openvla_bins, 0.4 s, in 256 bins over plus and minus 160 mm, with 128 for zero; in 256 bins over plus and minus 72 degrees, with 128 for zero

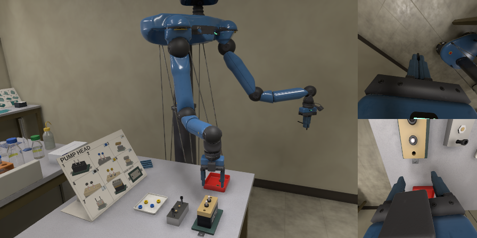R 148 279 1027, 5 96 27, -97 -2 25, 70. L 828 43 1535, 4 96 26, -98 9 -16, 5. Base. Camera 659, -4 -96 -26

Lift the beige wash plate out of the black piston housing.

107 132 65 128 141 132 191 128 128 128 128 128 128 0 128 128 128
